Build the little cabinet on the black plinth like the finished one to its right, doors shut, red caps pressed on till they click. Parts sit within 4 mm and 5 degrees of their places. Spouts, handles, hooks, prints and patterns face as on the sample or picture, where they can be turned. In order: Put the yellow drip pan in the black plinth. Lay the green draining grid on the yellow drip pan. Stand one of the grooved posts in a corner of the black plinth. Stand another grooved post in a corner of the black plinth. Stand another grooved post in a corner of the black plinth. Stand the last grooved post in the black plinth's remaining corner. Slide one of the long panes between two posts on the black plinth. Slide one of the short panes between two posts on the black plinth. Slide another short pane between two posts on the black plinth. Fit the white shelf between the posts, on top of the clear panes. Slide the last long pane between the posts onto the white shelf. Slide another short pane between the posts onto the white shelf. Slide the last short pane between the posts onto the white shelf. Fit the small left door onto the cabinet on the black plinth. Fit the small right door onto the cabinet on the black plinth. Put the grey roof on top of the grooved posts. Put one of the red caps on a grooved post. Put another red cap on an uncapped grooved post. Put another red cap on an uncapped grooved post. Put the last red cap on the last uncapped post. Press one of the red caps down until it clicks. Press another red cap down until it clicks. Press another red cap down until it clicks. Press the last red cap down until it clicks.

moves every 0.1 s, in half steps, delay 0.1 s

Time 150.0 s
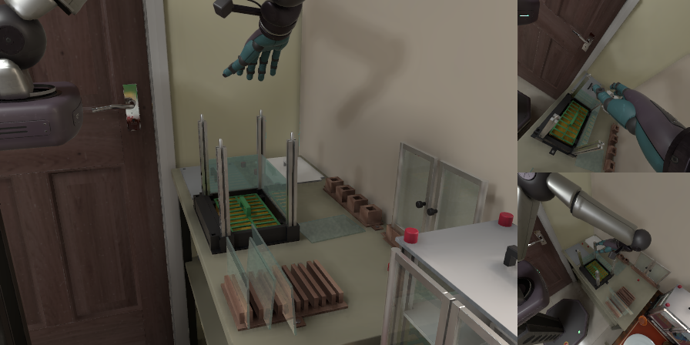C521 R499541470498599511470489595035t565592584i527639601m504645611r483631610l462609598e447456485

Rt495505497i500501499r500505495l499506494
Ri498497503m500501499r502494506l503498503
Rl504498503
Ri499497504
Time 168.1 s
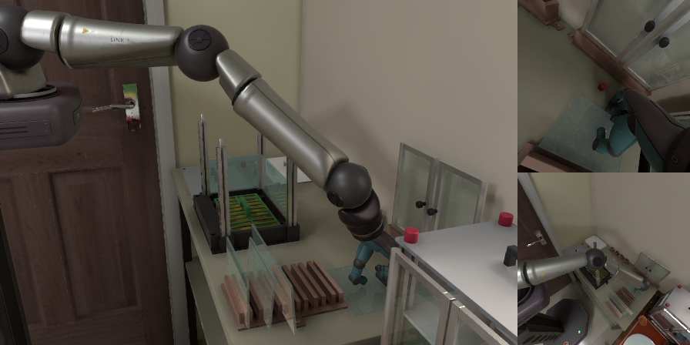C521 R554627429483598495594517528019t517524606i517572608m506544574r490540566l479539560e474521456

Ri500496499
Ri501495499
R496498498
R494496499i501494499
R494494499
R494492499
R494492499i501494498
R494490497i501493497
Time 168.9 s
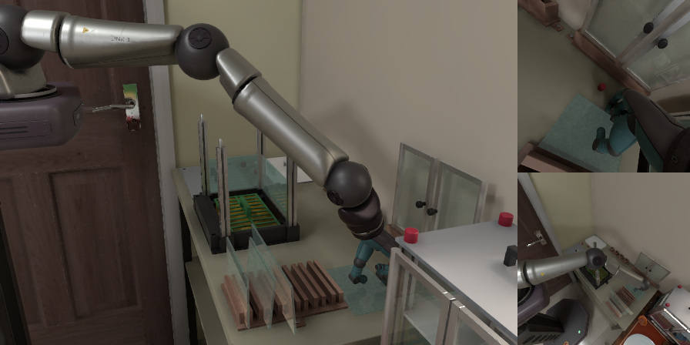C521 R554627429483598495594517528019t517524606i517572609m506544574r490540566l479539560e474520456

R494490497
R494488497
R492486497i501493498
R490482497
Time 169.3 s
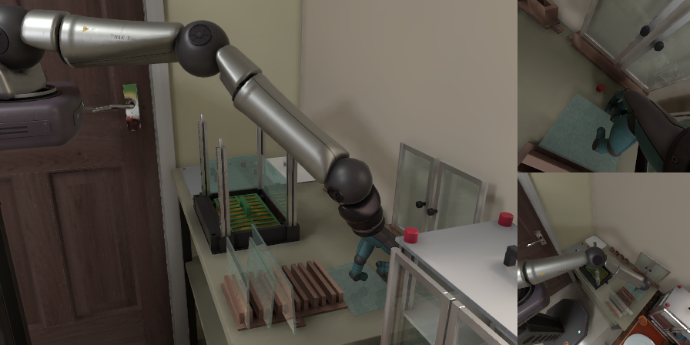C521 R554625429483599495594517528019t517524606i517571608m506544574r490540566l479539560e474519456

R490480497i501493498
R488478497
R485474495
R484472496i501493498
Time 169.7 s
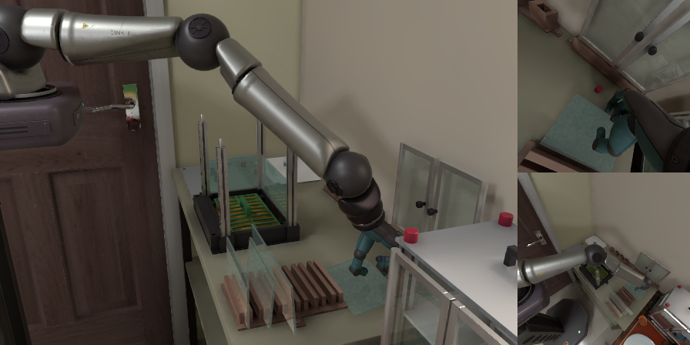C521 R554622429484599495594517528018t517524606i517570608m506544574r490540566l479539560e474516457

R479470494e498462502
R477470494i500493498
R473468493
R471468491
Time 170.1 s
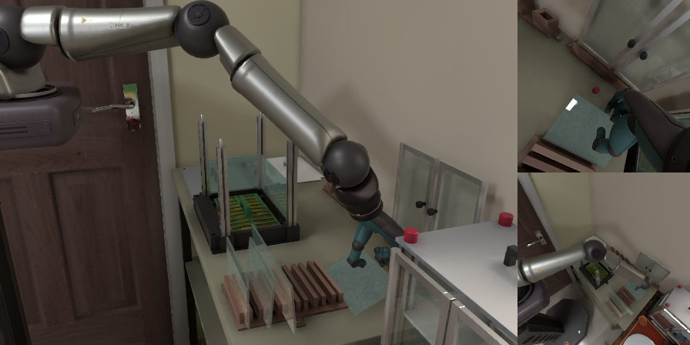C521 R552617428484599495594517528017t517524606i517568607m506544574r490540566l479539560e474510458

R467468491i500495499
R463470489i500497500
R459470490
R457472488i499499501
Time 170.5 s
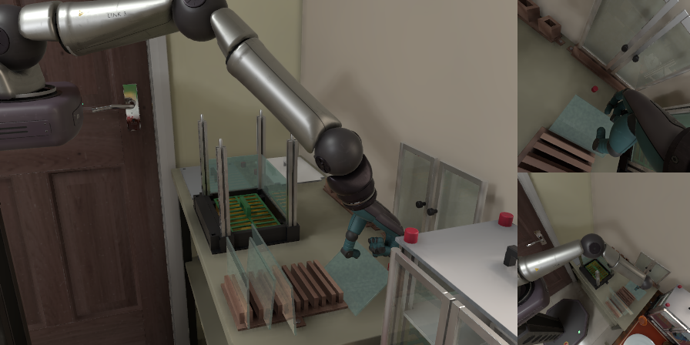C521 R549611427484599495594517528016t517524606i518566606m506544574r490540566l479539560e474503459

R455476488
R455480488i499500502
R455484488i499501502
R455486488i499502502
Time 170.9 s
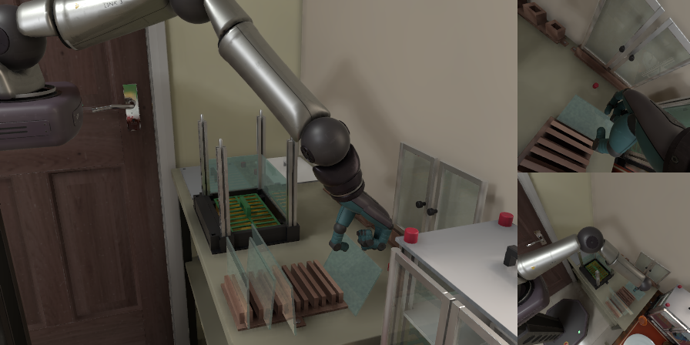C521 R543607425484599495594517528016t517524606i518566606m506544574r490540566l479539560e472495459

R457490488
R461494490i499503502
R467498491
R473500493
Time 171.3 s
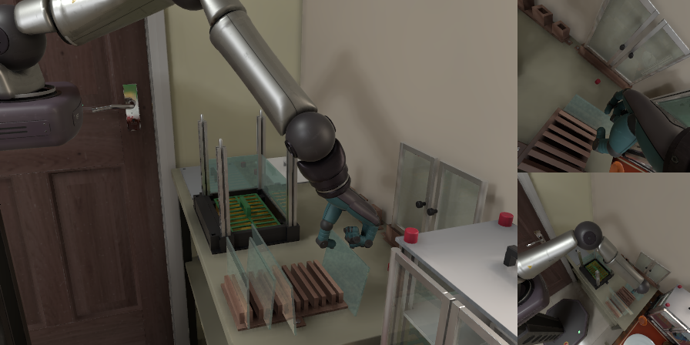C521 R536605424484599495594517528017t517524606i517567607m506544574r490540566l479539560e471490459

R479502494i499503502
R485502495
R490502497
Ri499504502
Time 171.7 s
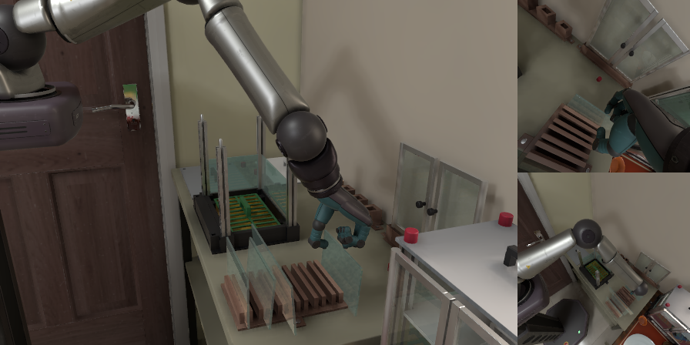C521 R533604423484599495594517528017t517524606i517568607m506544574r490540566l479539560e470488458

R494504499
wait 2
Ri499503502
R494504499
R492504499
